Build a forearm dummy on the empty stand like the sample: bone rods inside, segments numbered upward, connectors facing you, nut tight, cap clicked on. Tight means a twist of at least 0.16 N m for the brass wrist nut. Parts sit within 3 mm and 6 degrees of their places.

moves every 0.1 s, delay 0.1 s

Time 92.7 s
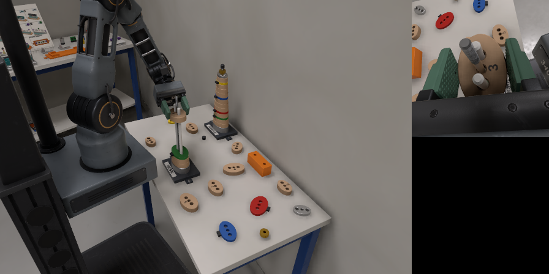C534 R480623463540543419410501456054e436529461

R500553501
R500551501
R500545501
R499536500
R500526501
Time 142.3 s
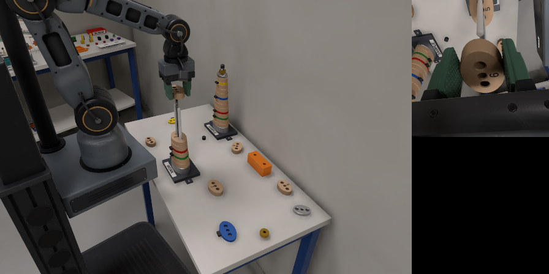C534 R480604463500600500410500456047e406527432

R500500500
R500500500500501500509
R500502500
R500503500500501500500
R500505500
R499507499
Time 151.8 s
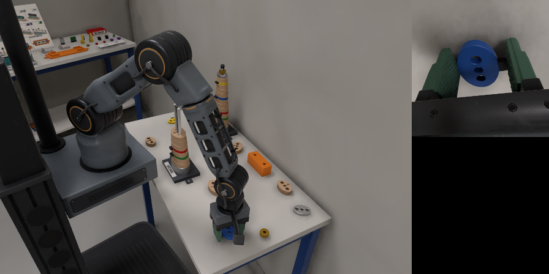C534 R517677391500600500406500467055e478555411

R491465513
R490469515
R492479513
R496491507
hold
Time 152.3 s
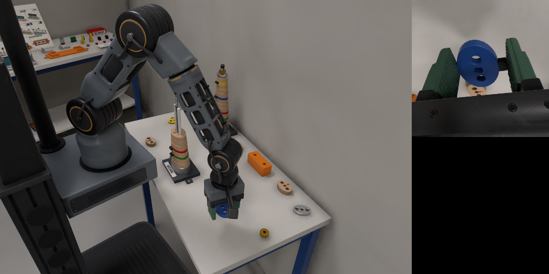C534 R513662398500600499406500467055e469543418

hold
hold
R494488509
R488475518
R484465526
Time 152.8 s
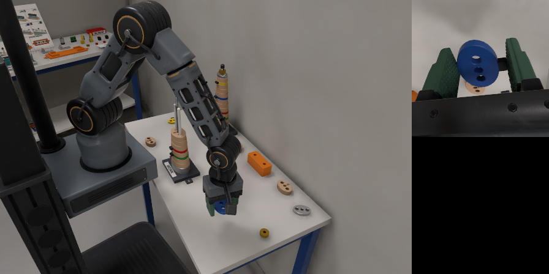C534 R512659400500600500406500467055e467541419

R482462531
R481460532501499500500
R481458533501498500500
R482458532501498501500
R483457533501498501500
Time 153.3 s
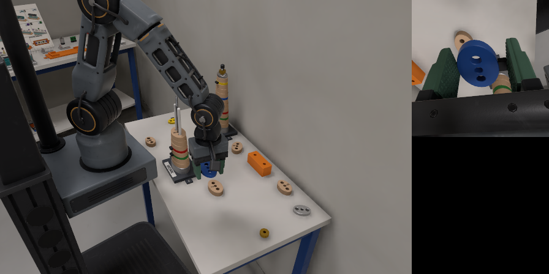C534 R502639416501600500406501466055e447529431

R484458532501497501500
R484458532
R484458533500497500500
R484458534500497500500
R483459535501497501500
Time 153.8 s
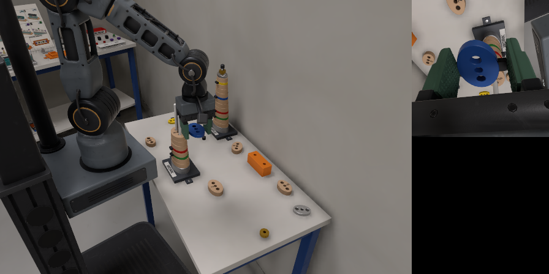C534 R494616433501600499408501461055e422525439

R483461537501498501500
R481466541501498501500
R479474542501497501500
R479488542
R480502539501498501500
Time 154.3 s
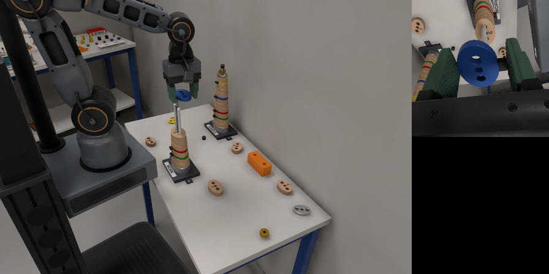C534 R484599453501600499409500457055e404527435

R487512527
R494515513
R498510504
R499504501
hold
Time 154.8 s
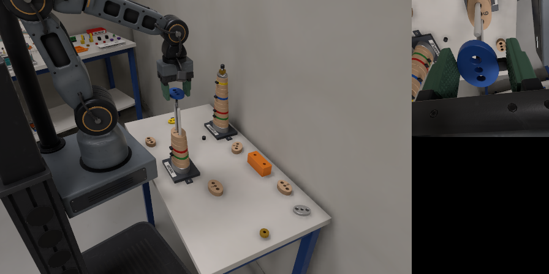C534 R479604462500600500410500456055e405527431

hold
R501501501500500499509
R500503501
R500505500
R500507500
R500509500
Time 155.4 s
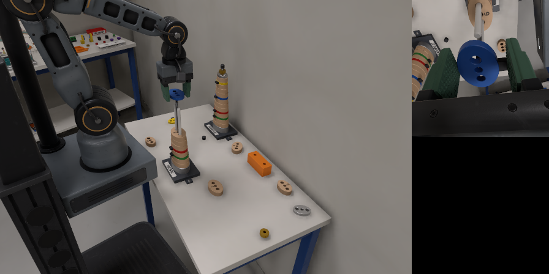C534 R479606463501600500410501456055e405527431

R500510500499500500500
R500508500496500499500
R500507500493500497500
R500507500488500494500
R499509499485500493500
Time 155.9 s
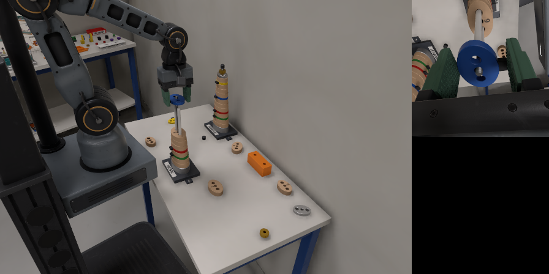C534 R479610463502600495410500456056e407527431

R500510500484500492500
R500511500483500492500
R500511500483500492500
R500511500483500492500
R499508500483500492500
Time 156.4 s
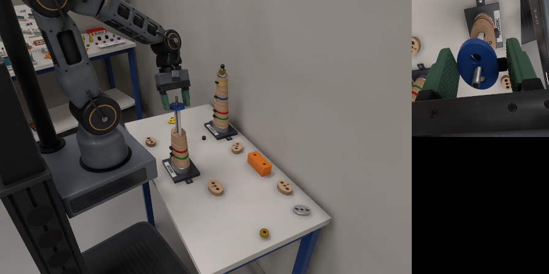C534 R479615463516593466410500456056e415525432

R499504500483500492500
R499501501483501492500
R499499501483501492500
R499499501483500492500
R499500501483499492500
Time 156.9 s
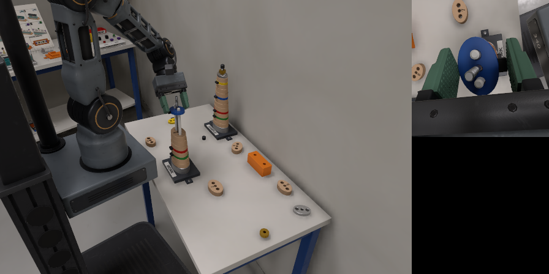C534 R478617463529574440410500457056e425525441

R499506501485500493500
R499514501488500495500
R499526501493500497500
R500535500
R500534500
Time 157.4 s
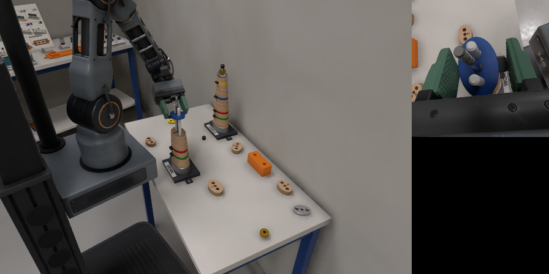C534 R478623464537554425410500456056e434528457

R500525500
R500517500
R500512500500500500500
R500507500
hold
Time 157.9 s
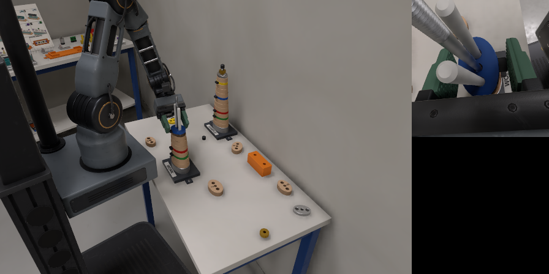C534 R478635463537554424410500456056e440532468

hold
R500500500500500500514
R500500500500500500512
hold
hold
hold
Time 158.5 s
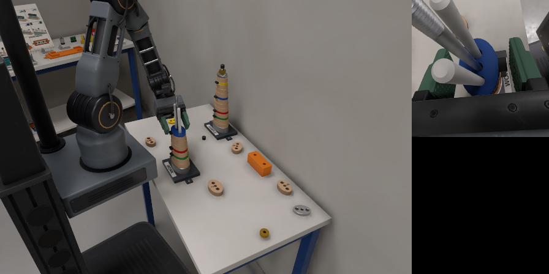C534 R478636463537554425410500456066e441533468

hold
R499498501
R498489506502500501500
R497477511505500503500
R498463509508500504500
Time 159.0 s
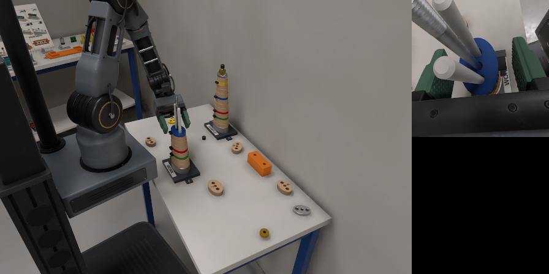C534 R478634464537555425410500456068e439532467

R502453502510500505500
R509452489511500505500
R514457477511500506500
R519470464512500506500
R523486456513500506500
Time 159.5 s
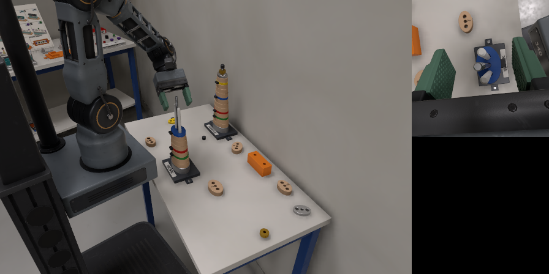C534 R481612463531571437410500456068e424525440

R525504453513500506500
R526519456513500506500
R525532464513500506500
R525541471513500506500
R524548480513500506500
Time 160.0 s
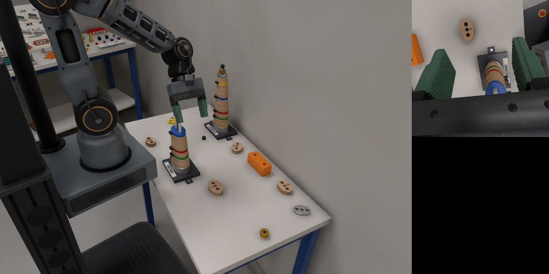C534 R493616441521587456410500456068e417525436

R522553487513500506500
R520556493513499506500
R519557497513499506500
R517558500513500506500
R516558502513500506500
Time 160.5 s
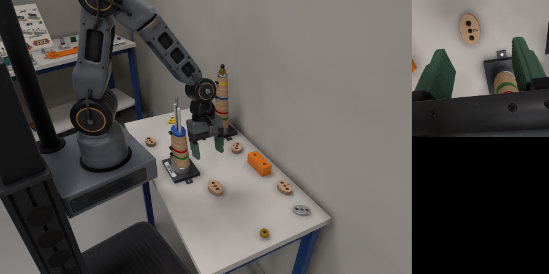C534 R504643434510597478410499456068e445528441

R513556503512500505500
R511552503510500504500
R507543503508500503500
R503532502506500502500
R500517501503500501500
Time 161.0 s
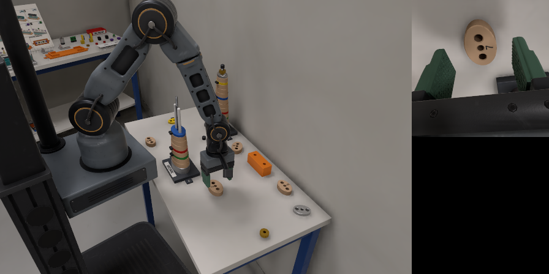C534 R511670436501600497410500456068e473543438

R500506501
hold
hold
R500509500
R500517501
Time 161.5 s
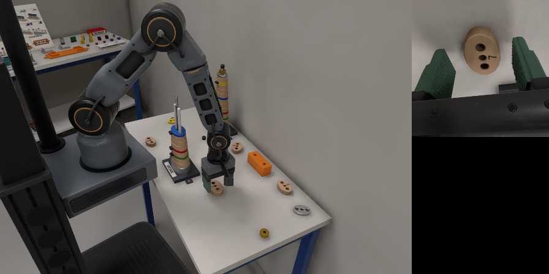C534 R511674436500600500410500455068e477546437

R500518501
R500514501
R500508500
hold
hold
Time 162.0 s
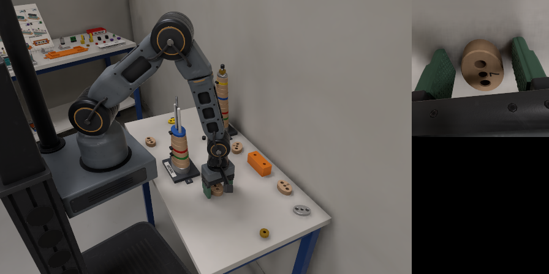C534 R511681436500600500410500455068e482551437

hold
R500500500500500500472
hold
hold
hold
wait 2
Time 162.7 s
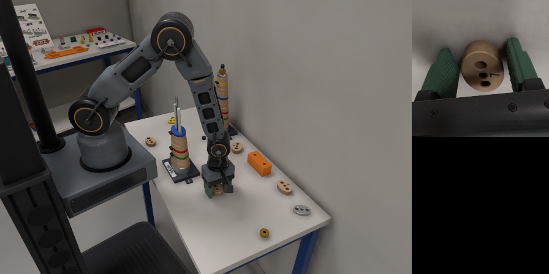C534 R511681436500600500410500456053e482551437

hold
hold
R500495500
R500486500
R498475501
R495467503
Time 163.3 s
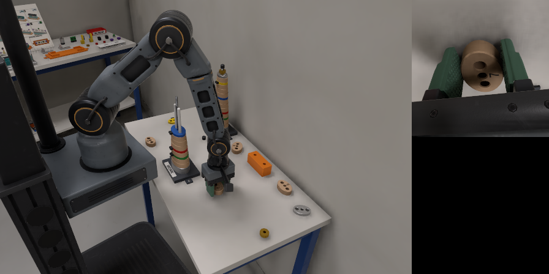C534 R511679436500600500410500456045e480549437

R494465505
R493468505
R495477503
R497489502
hold
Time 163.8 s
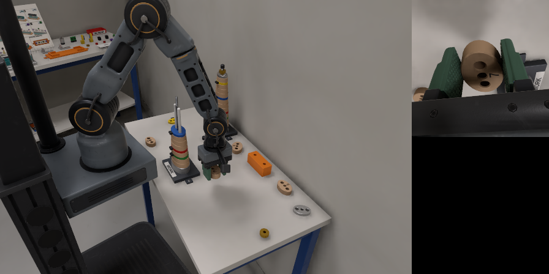C534 R508663438501600500410501456045e467538438

hold
hold
R497484502
R492467505
R488454508
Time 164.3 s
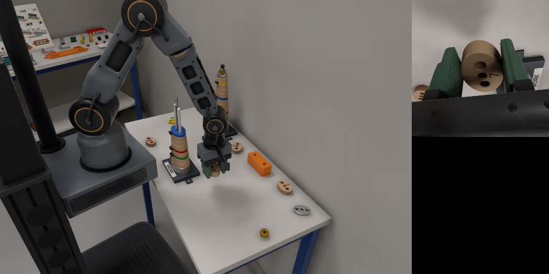C534 R508660439500600500410500456045e464536439

R487449510
R486447511
R485446512
R485447513
R485446514
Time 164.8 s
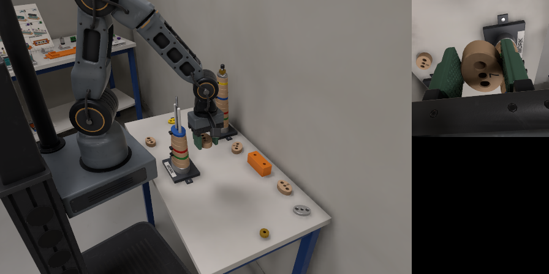C534 R501634444501600499410501456045e438526440

R484446515
R482447517
R480451520
R476457524501500501500
R471475528
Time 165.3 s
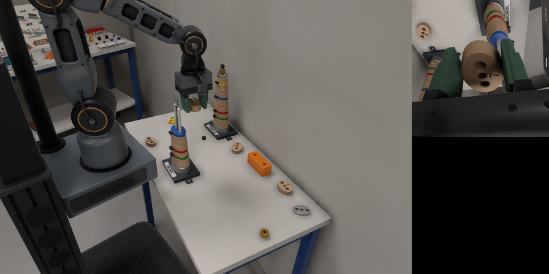C534 R492606452501600499410501456045e414525437

R471494527
R479509519
R489515510
R496512504500501501500
hold
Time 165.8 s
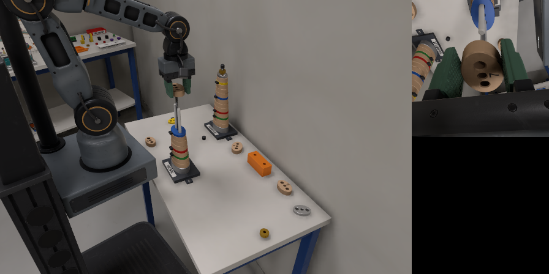C534 R480603463500600500410500456045e405527431

hold
hold
R501502500500500500509
R501504500500501500500
R500506500
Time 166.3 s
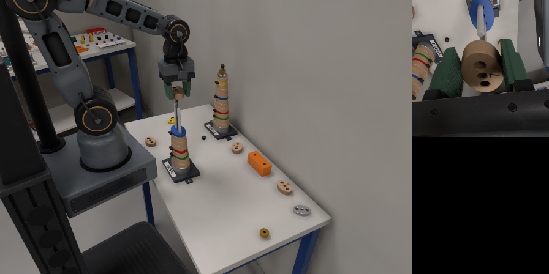C534 R480605463500600500410500457045e406527432

R500507500
R500508500
R500509500
R500511500
R500511500498500499500
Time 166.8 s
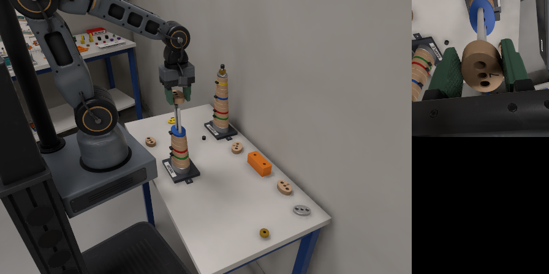C534 R480609463500600500410500457045e407526432

R500509500494500497500
R500506499490500495500
R500506499486500494500
R500507499484500493500
R500508499483500492500
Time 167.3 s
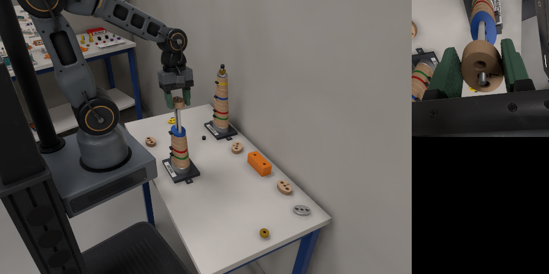C534 R480613463507598483410500457046e411526432

R500508499483500492500
R500509499483500492500
R500507499483500492500
R499504499482500492500
R499501500483500492500
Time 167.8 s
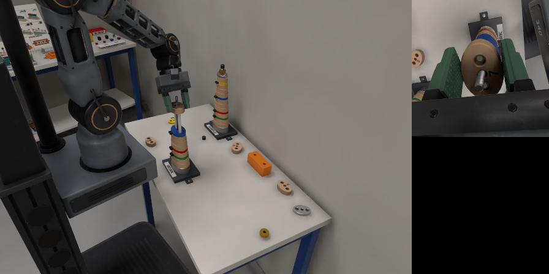C534 R480617463522586454410500457046e419525435

R500500500483500492500
R500499501483500492500
R499499501483500492500
R499499501483500492500
R499502501484501493500
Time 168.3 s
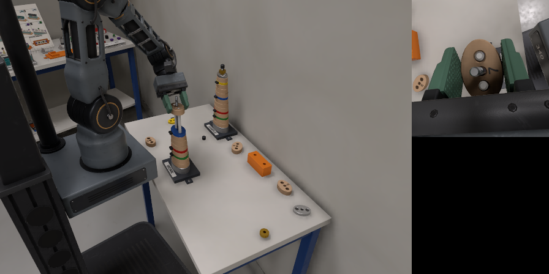C534 R480616463534564431410501457046e428525445

R499508501486501494500
R499522501491500497500
R499534501496500499500
R500534500
R500526500
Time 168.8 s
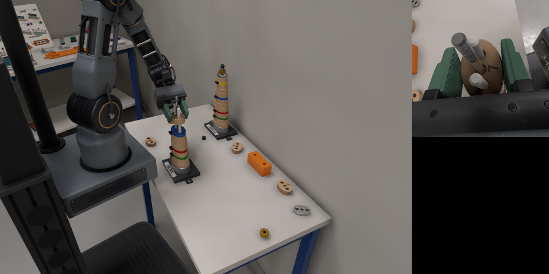C534 R480626463537548421410500457046e437529462

R499517500
R499512500
R500507501
hold
hold
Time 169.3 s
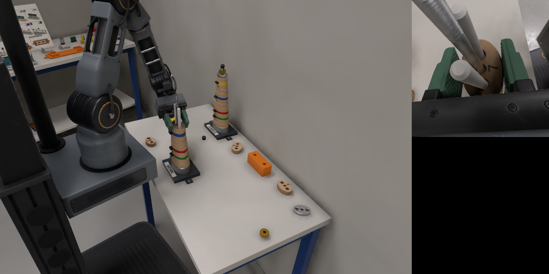C534 R480634463537549421410500457046e441533469

hold
hold
R500500500500500500514
hold
hold
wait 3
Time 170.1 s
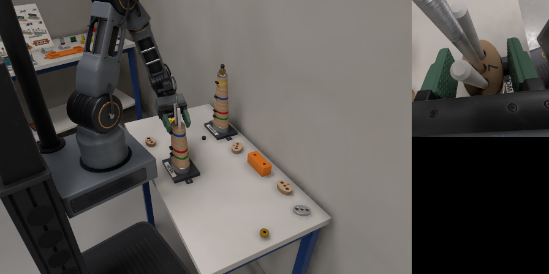C534 R480634463537549421410500457060e441533469

R498496505502501501500
R494489514505503502500
R494484527508506503500
R497483539511508505500
R508490544514510506500
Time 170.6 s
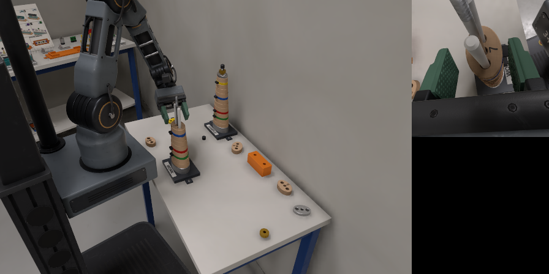C534 R478629471531557424407500463060e438531466

R520503542516511505500
R531516534516511504500
R535523525516511504500
R537526518517511503500
R538527514517511502500
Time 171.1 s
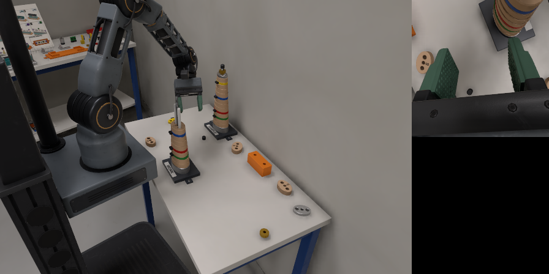C534 R490634489511578439402500482060e446535470

R538527511517510502500
R539527507517510501500
R541527503517510500500
R540529500517511499500
R539532499518511499500
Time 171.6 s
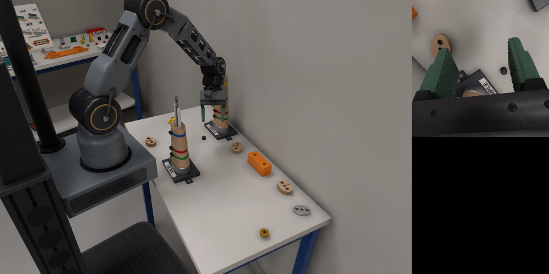C534 R510648494499593463400500501060e461543472

R538534498517511498500
R537537499517510497500
R535540499516510497500
R528538499513509497500
R519533499510507498500
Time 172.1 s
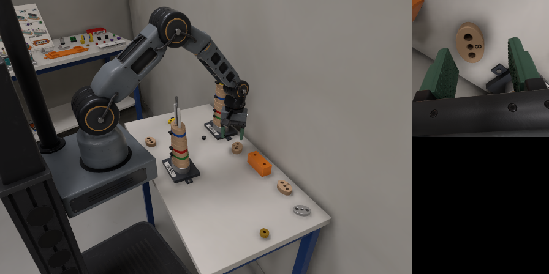C534 R529666493498600492402500520060e476554469

R509522500506504498500
hold
R500503499
hold
hold
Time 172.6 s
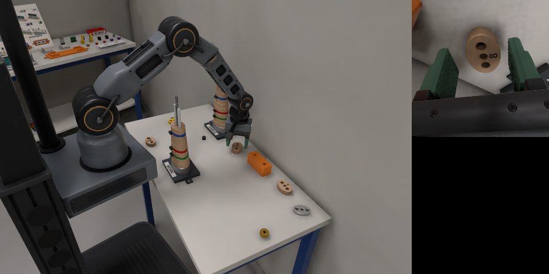C534 R532674493500600500403500525060e482560468

R499506500
R499511500500499500500
R499514500
R500513500
R500511500
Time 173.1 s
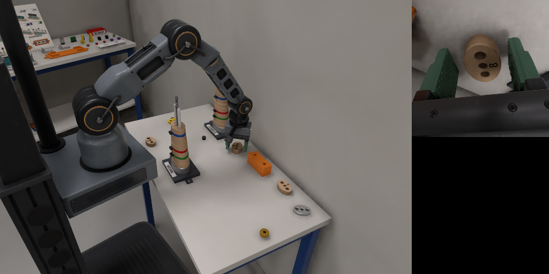C534 R532678493500600499403500524060e483562469

R500508500
R500505500
hold
hold
hold
R500500500500500500478
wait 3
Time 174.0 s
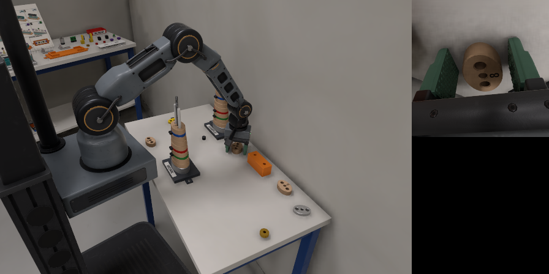C534 R532681493500600499403500524060e484565469

hold
hold
hold
hold
R500494500
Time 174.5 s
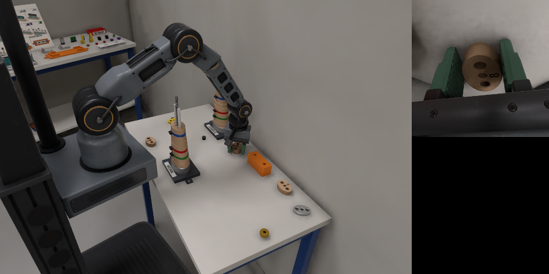C534 R532681493500600499403500524043e484565469

R500485500
R498475498501499500500
R493468496500496500500
R490465494500494500500
R488467493500494500500
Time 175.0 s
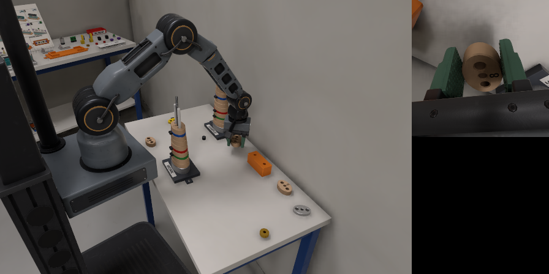C534 R530670492501600500402501520043e481558467

R491478494500496501500
R496490497
hold
R500500500500499500500
hold
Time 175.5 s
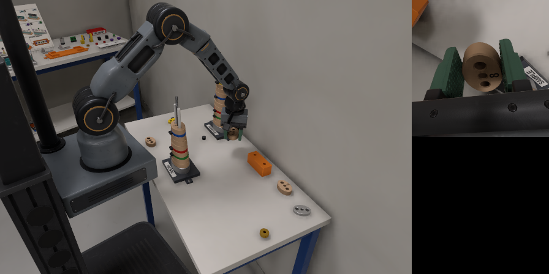C534 R527662490500600500401500515043e475550464

hold
R493486496500497500500
R486472492500493500500
R480459488500489500500
R478456486500487500500
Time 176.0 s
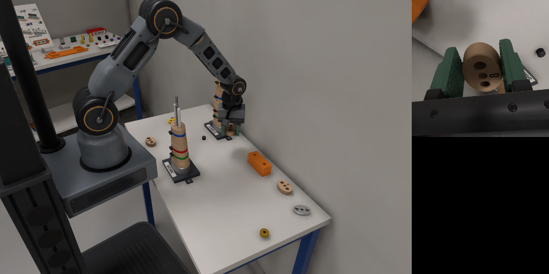C534 R523655488500600500400500508043e471546462

R477453485500486500500
R475452485500486500500
R475452486499486501500
R475453486499486501500
R475453486500486501500
